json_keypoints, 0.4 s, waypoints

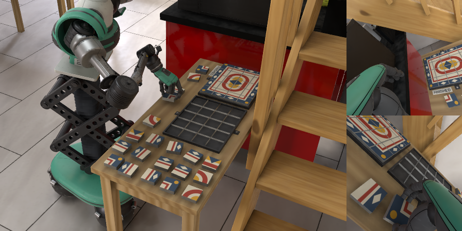R 384 -75 40, 0 -1 -100, 98 -20 0, 50, tips 15 15 124, 23 80 125, 6 80 125, -10 40 62, -21 40 56. L 478 275 382, 0 0 -100, -100 0 0, 96, tips 15 12 123, 21 -106 124, 4 -106 125, -13 -107 122, -28 -104 102. Camera 625 -1619 1081, -12 79 -60, 99 15 1
{"right": {"points": [383.9, -73.9, 160.1, 349.8, -68.3, 40.0, 418.1, -82.1, 40.2], "thumb": [15.4, 15.3, 124.3], "index": [23.3, 79.8, 125.2], "middle": [6.0, 80.0, 125.0], "ring": [-10.0, 39.9, 62.0], "little": [-20.9, 39.9, 55.6]}, "left": {"points": [478.4, 275.5, 502.3, 420.3, 275.3, 382.4, 536.3, 275.3, 382.3], "thumb": [15.1, 12.0, 123.1], "index": [21.1, -105.7, 124.2], "middle": [4.0, -106.2, 125.3], "ring": [-12.5, -106.9, 121.5], "little": [-28.1, -104.4, 102.2]}}

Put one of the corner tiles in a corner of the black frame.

{"right": {"points": [453.5, -68.8, 181.6, 426.9, -62.8, 61.6, 479.8, -77.9, 61.7], "thumb": [16.3, 32.7, 121.4], "index": [22.8, 69.5, 124.3], "middle": [6.1, 69.7, 123.1], "ring": [-9.9, 40.9, 58.1], "little": [-20.8, 40.0, 52.8]}, "left": {"points": [478.5, 275.4, 502.2, 420.3, 275.3, 382.3, 536.3, 275.3, 382.1]}}
